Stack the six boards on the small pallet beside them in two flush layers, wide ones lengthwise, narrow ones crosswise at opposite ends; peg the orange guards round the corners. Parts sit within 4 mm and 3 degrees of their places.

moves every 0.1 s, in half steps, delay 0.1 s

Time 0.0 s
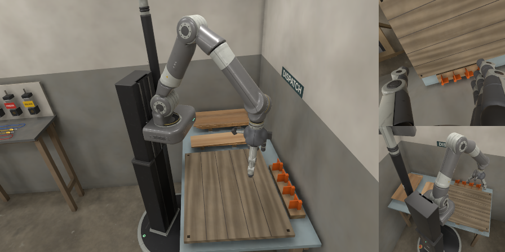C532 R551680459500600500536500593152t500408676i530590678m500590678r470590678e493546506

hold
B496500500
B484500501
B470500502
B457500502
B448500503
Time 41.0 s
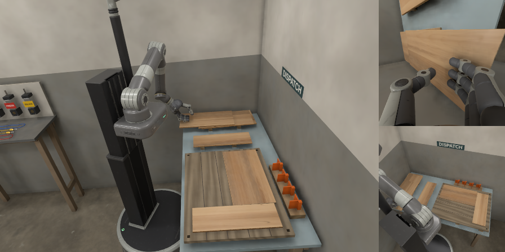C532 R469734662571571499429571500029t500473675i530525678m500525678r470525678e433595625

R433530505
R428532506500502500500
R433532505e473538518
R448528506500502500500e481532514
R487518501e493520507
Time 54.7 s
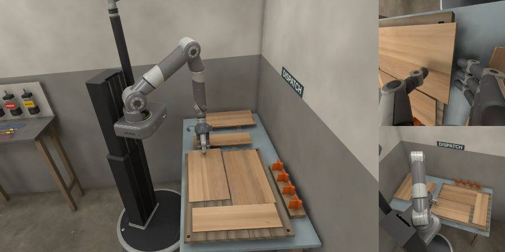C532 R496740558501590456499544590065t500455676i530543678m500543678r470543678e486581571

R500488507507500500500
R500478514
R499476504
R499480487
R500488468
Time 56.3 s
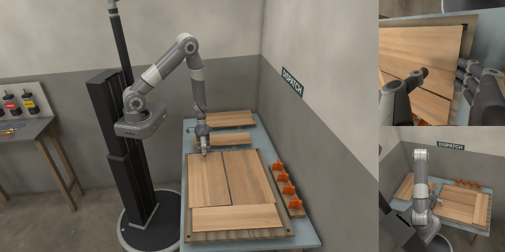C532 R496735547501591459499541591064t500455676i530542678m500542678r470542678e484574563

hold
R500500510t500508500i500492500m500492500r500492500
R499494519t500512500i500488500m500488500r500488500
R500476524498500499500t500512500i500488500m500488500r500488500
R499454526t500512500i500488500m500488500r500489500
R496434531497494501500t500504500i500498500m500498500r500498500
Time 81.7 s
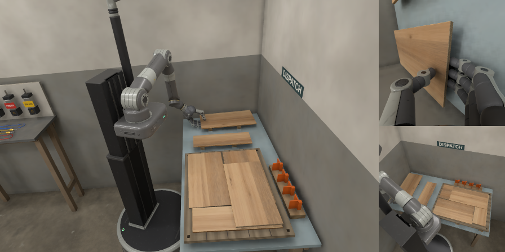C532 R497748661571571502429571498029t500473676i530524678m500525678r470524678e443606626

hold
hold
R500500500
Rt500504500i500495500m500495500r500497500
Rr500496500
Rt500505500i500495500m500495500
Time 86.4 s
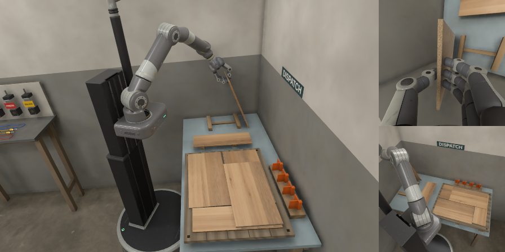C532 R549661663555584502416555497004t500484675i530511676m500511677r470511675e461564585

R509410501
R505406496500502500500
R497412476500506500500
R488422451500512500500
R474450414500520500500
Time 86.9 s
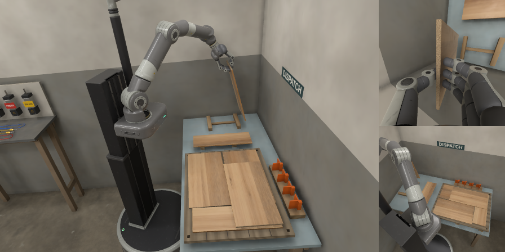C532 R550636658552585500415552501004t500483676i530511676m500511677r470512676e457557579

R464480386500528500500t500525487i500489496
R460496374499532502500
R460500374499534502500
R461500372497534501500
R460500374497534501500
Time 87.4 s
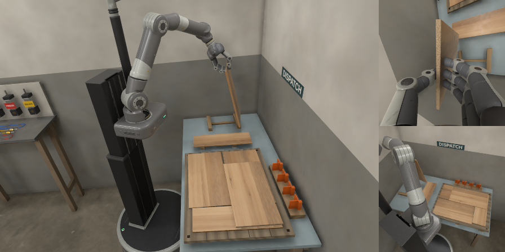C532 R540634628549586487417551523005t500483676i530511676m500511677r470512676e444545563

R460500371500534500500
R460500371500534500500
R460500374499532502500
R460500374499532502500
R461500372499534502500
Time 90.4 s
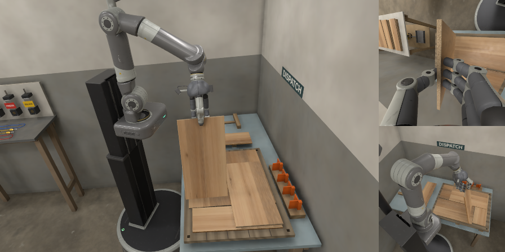C532 R495637481501589454499546589004t500484675i530511676m500512677r470512676e408535536

R500524500497500501500
R500536510
R500536529496500499500
R499526550496500499500
R499522565494500501500
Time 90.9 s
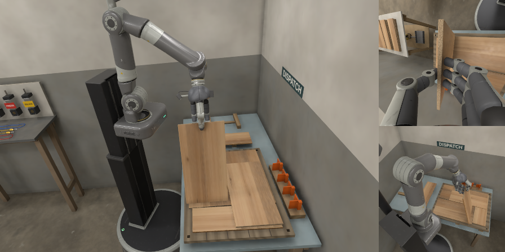C532 R495645484501588452499548588004t500485675i530512676m500512677r470512676e411535537

R499526572494500501500
R500532582494500501500
R498540595493500500500
R498550605493500500500
R499558608494500501500t500523487i500488496
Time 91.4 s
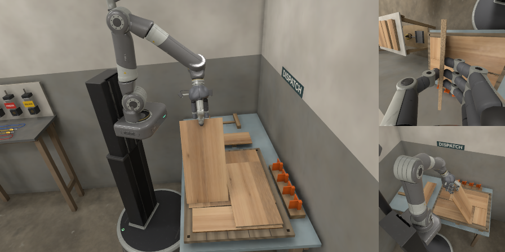C532 R495655507501585447499553585003t500486674i530512677m500513677r470513677e418535539

R498564605496500499500
R499572601494500498500
R500580597494500501500t500522489i500487495m500485494r500488495e592524553
R500588592494500501500
R500594582496500499500
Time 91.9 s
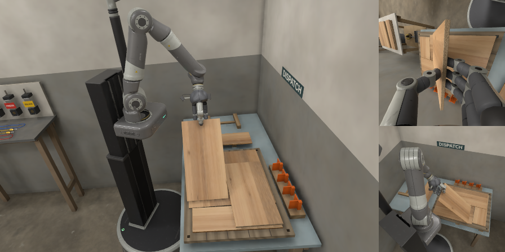C532 R495675535500581442499558581002t500488673i530513678m500513678r470514677e443542552

R498600574496500499500
R498606564496498499500t500520490i500485494m500483493r500486494
R498610559496498499500
R498612552496500499500
R500614543496500499500t500518491i500483492m500482491r500484492
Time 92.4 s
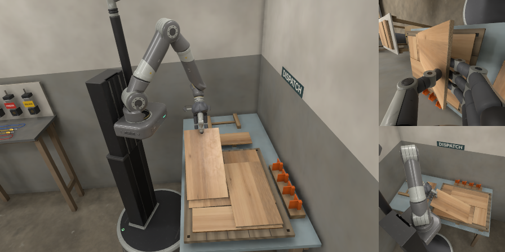C532 R495704554500576435499565576002t500489672i530515679m500515679r470515678e469563574

R499608533498498499500
R499596523500498500500
R500578514500500500500t500516493m500480491
R500562510
R500546507503498499500
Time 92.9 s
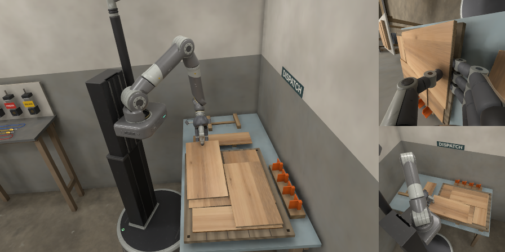C532 R494731560500572431500569572003t500491671i530517680m500517680r470518679e480587589

R501532503t500514495i500479491m500478490r500480491
R501520503
R501508503512500501500
R500502500
R500500500
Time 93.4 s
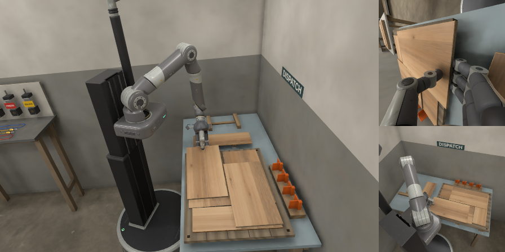C532 R494737561500571430500570571004t500490671i530518680m500518680r470519679e481592591

Rt500513496i500478490m500477489r500479490
Rt500507498i500488495m500488495r500489495
R501500498514500500500t500501500i500500501m500500501r500500501
R501500496519500501500t500499500i500502500m500502500r500502500
R500500493519500501500t500497500i500502499m500502499r500502499
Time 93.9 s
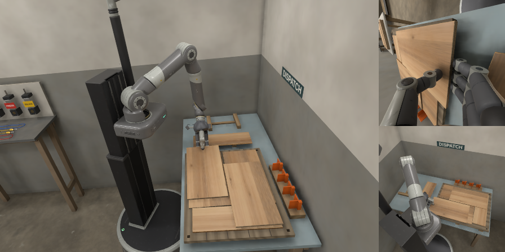C532 R494738561501573432499568573007t500490671i530520681m500520681r470521680e481590589

R500498493517500500500t500496500i500502498m500502498r500502498
R500498493517500500500t500489503i500507498m500507498r500505499
R501498496514500500500t500474504i500513497m500513497r500513498
R500500493513500502500t500462504i500517497m500517497r500518498
R499500494512500501500t500472503i500521496m500521496r500521497
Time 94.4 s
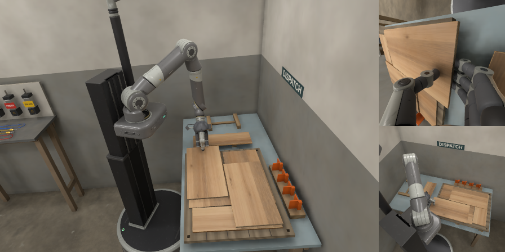C532 R494738560501581442499558581034t500474674i530532679m500532679r470532679e482585583

R499498494513500499500t500487502i500518497m500518497r500517498
R499500494513500499500i500507500m500507500r500505500
R500500493512500501500t500501500i500498501m500498501r500497501
R502500494512500501500i500493502m500494502r500494501
R501500496512500501500m500495501r500495501
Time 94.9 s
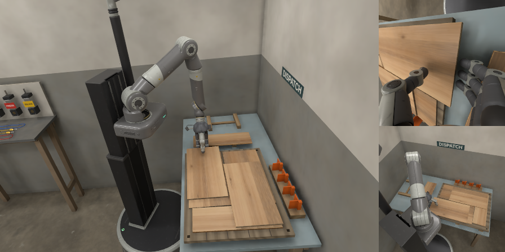C532 R494738558501587451499549587069t500455676i530547677m500547677r470546678e483580577

R499498497510500500500m500497501
R498496503509500501500
R500490507512500501500
R502480508517500500500
R500478500519500501500
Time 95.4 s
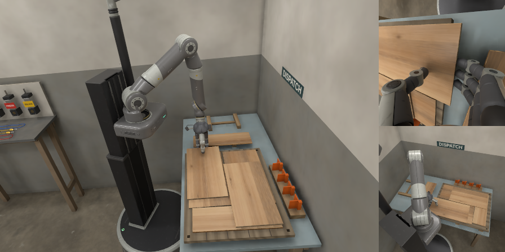C532 R495737559501592461499539592064t500455676i530543678m500543678r470543678e482575570

R500484486517500500500
R499494470512502501500
R499498458
R499500451502500501500
R501502452
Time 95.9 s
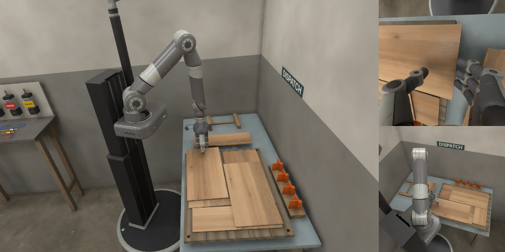C532 R494734553500596471499529596065t500455676i530543678m500543678r470543678e481570561

R500502457m500499500
R501500470
R500500478
R499502480498500499500m500498499r500498499
R500502478i500499500
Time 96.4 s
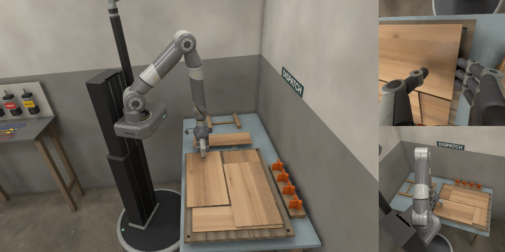C532 R495734544500596472499528596064t500455676i530543678m500543678r470543678e482570559

R500500476
R501500460m500499500r500499500
R500500440
R500500425
R500500418
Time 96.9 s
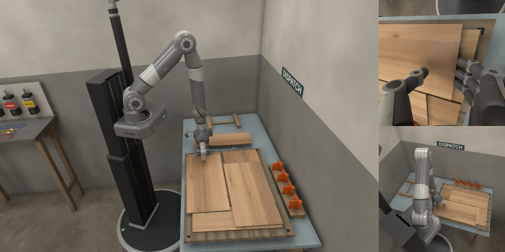C532 R495734530500596472499528596063t500455676i530543678m500542678r470542678e483570556

R500500425
R501500442
R501500460
R500500471m500500501r500500501
R500500483
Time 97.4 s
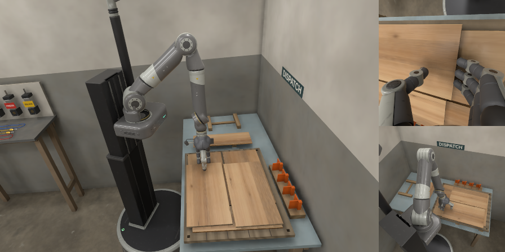C532 R495734517500596472499528596063t500455676i530543678m500542678r470542678e484571553

hold
Rr500499500
hold
hold
hold
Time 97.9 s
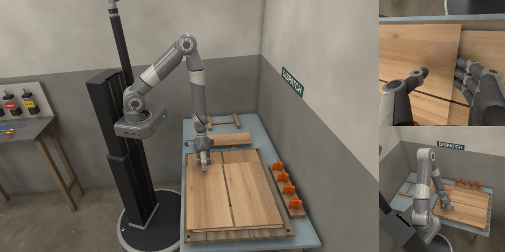C532 R495734515500596471499529596064t500455676i530542678m500542679r470542678e484571553

hold
Rr500500499
hold
Rm500500499
Rr500501500
hold
hold
R503500499
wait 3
R500496510t500491500i500509500m500509500r500508500
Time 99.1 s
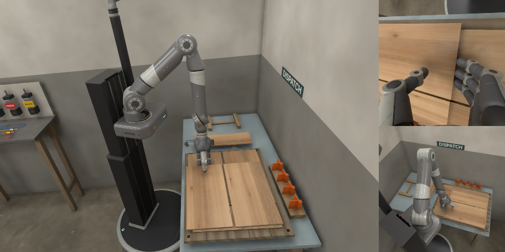C532 R495734515501596471499529596063t500455676i530542678m500542678r470543678e484571553

R499492519t500483500i500517500m500517500r500517500
R499474523t500476500i500524500m500524500r500524500
R496458519t500475500i500527500m500527500r500527500
R491456482504498501500t500471500i500528500m500526500r500526500
R481466439512496501500t500475500i500521500m500520501r500520501
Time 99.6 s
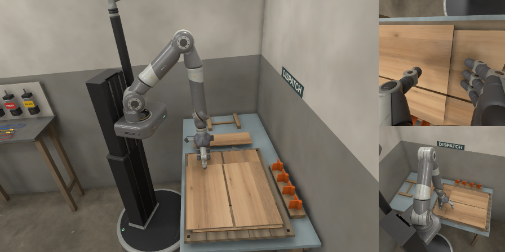C532 R494726518501596472498528596123t500427676i530574679m500574678r470574678e478563545

R472486403516492501500t500483501i500512500r500511501
R459504383519490501500i500508499m500508500r500508500
R444514384519492501500t500495499m500506499r500506499e514518447
R430514394518492502500t500496499e516524448
R419510406516490501500e505522426
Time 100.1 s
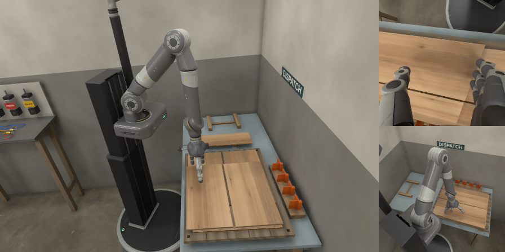C532 R483727492501599487491513599152t500410677i530590678m500589678r470589678e477563525

R407512417516492501500
R408518432513494502500
R421526453511494502500
R455542477506496502500
R491554492
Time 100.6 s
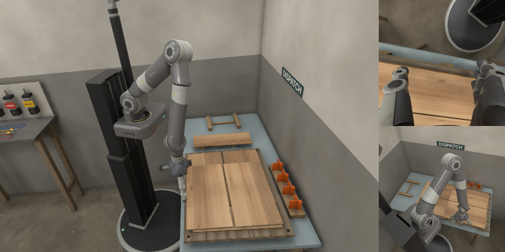C532 R460732474500600501484499599152t500407676i530590678m500590678r470590678e477572503

R514542500
R521522502
R522506500
R520502499
R522502500t500501500
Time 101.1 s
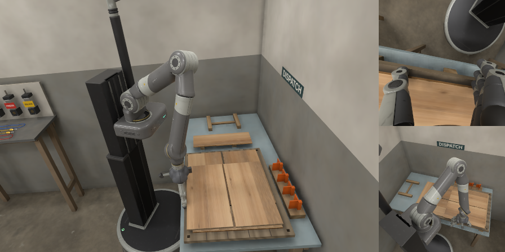C532 R464740474500600501484499599152t500407676i530590678m500590678r470591678e481578501

R522502500
R519500501r500499501
R518500502
hold
Rr500498501
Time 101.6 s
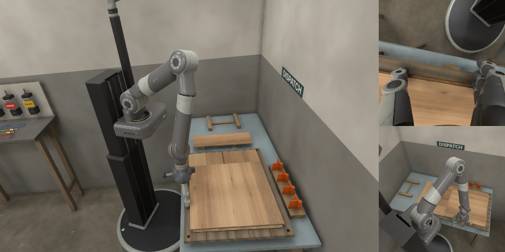C532 R467740474500600500483499599152t500407676i530590678m500590678r470592678e482578503

hold
Rr500497501
R497500501
R491500499
R493500500r500498500
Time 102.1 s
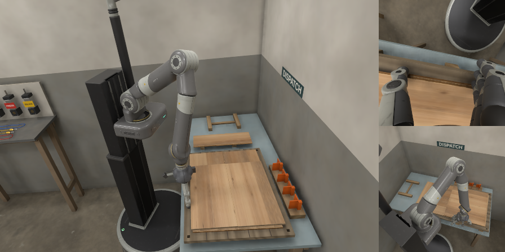C532 R467740474500600501483499599152t500407676i530590678m500590678r470590679e481578502

Rr500500499
R499500502
Rr500502499
hold
Rr500501500
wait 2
R493492500
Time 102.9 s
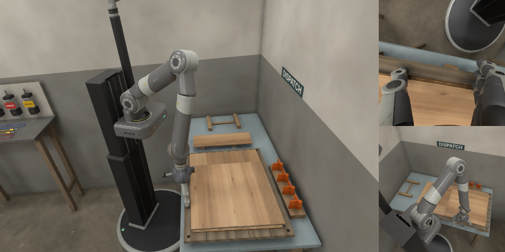C532 R466740474500600501484499599152t500407676i530590678m500590678r470591678e481577502

R488482499
R493462500
R507446500
R547454498500502500500
R588476499501504498500
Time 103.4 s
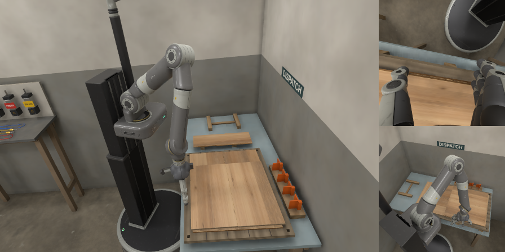C532 R469730474501600501484500599152t500407676i530590678m500590678r470590678e477569509

R616494500501504498500
R625500498500504500500
R628502497501506498500
R629502499499506497500
R628502497499506497500
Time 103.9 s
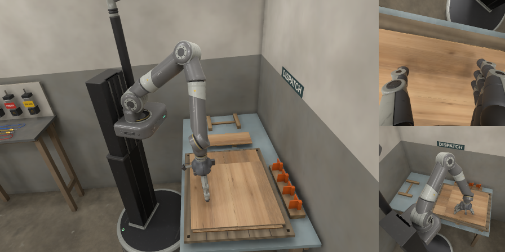C532 R503729473502600501489499599152t500407676i530590678m500590678r470590678e489577524

R629502499499506497500
R629502499501504496500
R629502499501504496500
R628502497501506496500
R628502497499506494500
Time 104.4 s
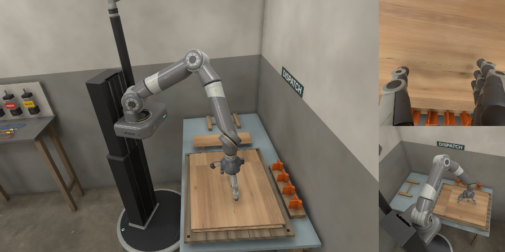C532 R535730473503600502493498600152t500407676i530590678m500590678r470590678e498591530

R628502497498504496500
R628502497499504497500
R620502497501506496500
R612502496
R593502498499504494500
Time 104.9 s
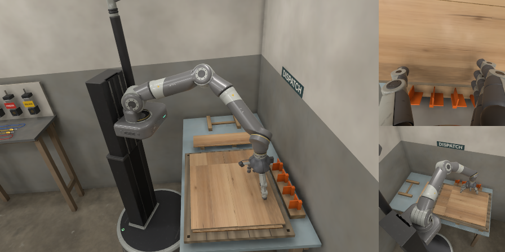C532 R569730472505600501497499600152t500407676i530590678m500590678r470590678e504611527

R573502499
R550500498501502496500
R529500496
R513500499
hold
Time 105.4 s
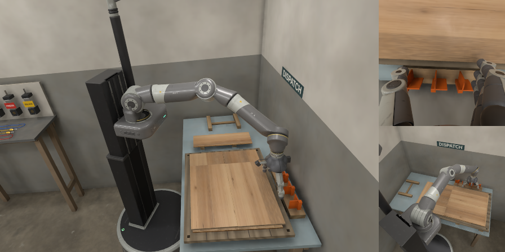C532 R584731472507600501499499600152t500407676i530590678m500590678r470590678e505621522

hold
hold
hold
Ri500506498r500506498
Ri500515493r500517492
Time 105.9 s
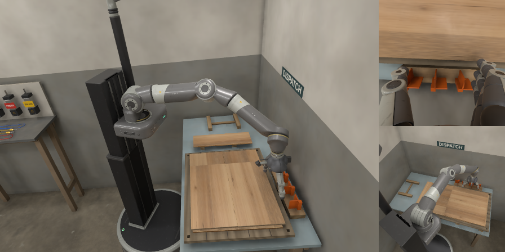C532 R584731472507600501499499600152t500407676i530591678m500590678r470591678e505621522

Ri500525486r500522488
Ri500523486r500524485
Ri500516489r500518487
Ri500512491r500513490
Ri500508493r500507494
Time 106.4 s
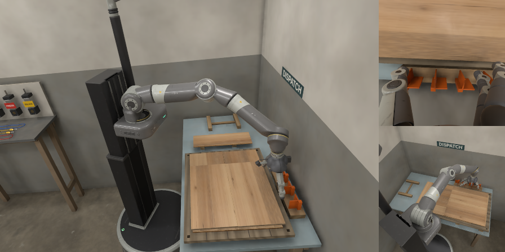C532 R584730472507600501499499600152t500408676i530619661m500590678r470621660e505621522

hold
hold
R500508500
R498520499
R497534498
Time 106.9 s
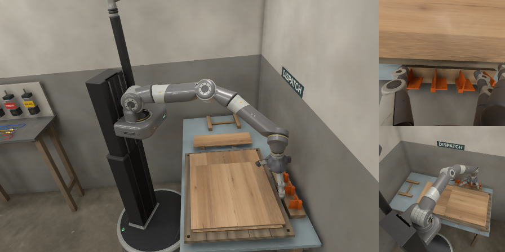C532 R584733472507600501499499600152t500408676i530624657m500590678r470624657e505622522

R496540499
R491536499500502500500
R488522499
R488510499
R490502500
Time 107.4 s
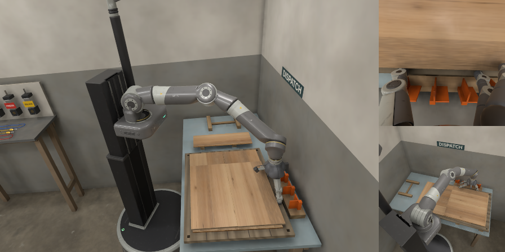C532 R582740472507600501500499600152t500407676i530624657m500590678r470624657e505626522

hold
hold
hold
R497500501500502500500
R504500501
R510498500
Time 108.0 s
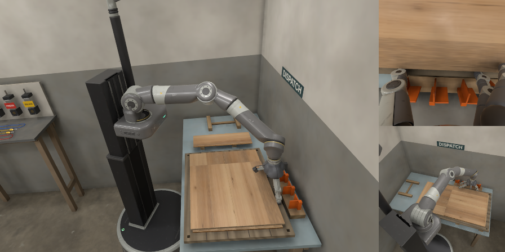C532 R582740472507600500500500600152t500407676i530624657m500590678r470624657e505625522

hold
R503500499
hold
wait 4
R504494501
R509486501
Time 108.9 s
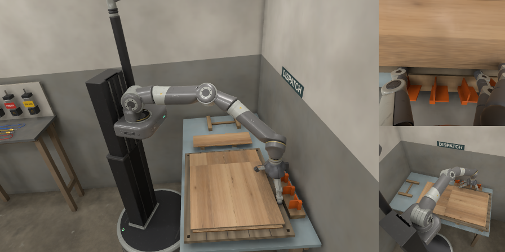C532 R583740472507600501500499600152t500407676i530624657m500590678r470624657e505626522

R505468506499498504500
R499454512500498507500
R497446515500500507500
R497448515500500507500
R498462511500500507500
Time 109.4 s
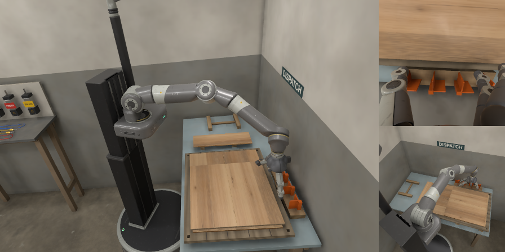C532 R583728475502600500499500600152t500407676i530624657m500590678r470624657e505621524

R498478506
R499492502
hold
hold
hold
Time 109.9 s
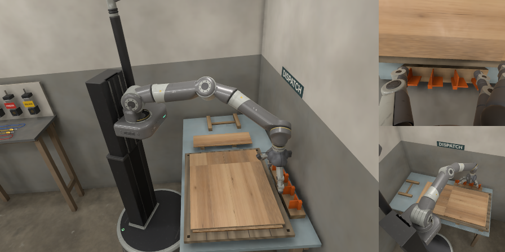C532 R583725476500600500500500600152t500407676i530624657m500590678r470624657e505619524

Ri500499502r500499501
Ri500491508r500491507
Ri500479516r500479515
Ri500470518r500471518
Ri500475514r500474515
Ri500484508
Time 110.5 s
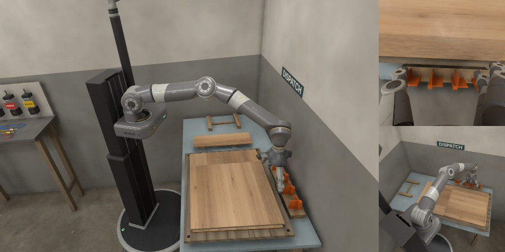C532 R583725476500600500500500600152t500407676i530601673m500590678r470602672e505619524

hold
hold
hold
R494498505t500508500i500491500m500491500r500491500
R487496513t500512500i500487500m500488500r500488500
